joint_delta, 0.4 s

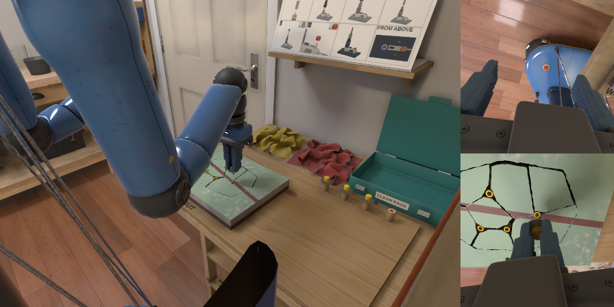R joints -17 5 106 0 -111 14, 443 -107 902, 0 0 -100, 4 -100 0, 12. L joints 8 -3 117 0 -114 -8, 400 260 911, 0 0 -100, 0 -100 0, 94. Torso joints 741. Base. Camera -60 -523 1318, 66 56 -50, 63 -78 -4

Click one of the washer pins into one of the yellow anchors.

R501497477500525499488
